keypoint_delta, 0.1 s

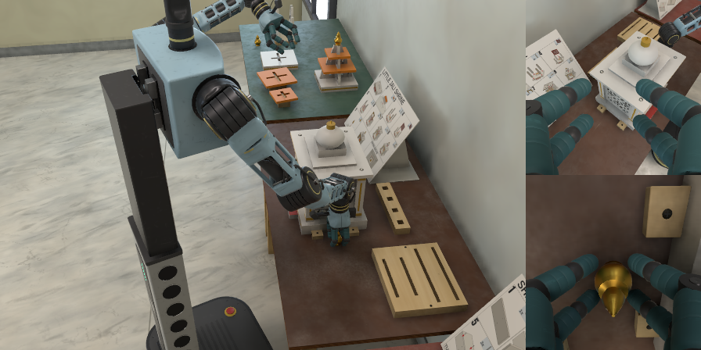R 205 1205 1198, 1 100 0, -10 0 100, 24, tips 19 -20 131, 19 20 131, -19 21 131, -19 -21 131. L 65 731 1645, 58 58 -57, -70 0 -71, 37, tips 19 27 131, 19 -27 131, -19 -27 131, -19 27 131. Base. Camera 1198, -2 62 79, 100 3 0

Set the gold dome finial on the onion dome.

R500500500499500506501500494t500503500i500496500m500497500r500503500 L500500500497500497503500503i500500500m500500500r500501500 B500500500
